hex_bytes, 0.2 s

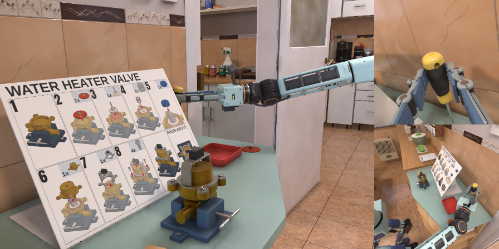R -20 151 997, -99 2 -10, -10 1 99, 34. Base. Camera 1157, -1 23 97, 100 3 0

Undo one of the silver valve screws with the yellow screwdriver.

8188077F88056207F4CAB800800800
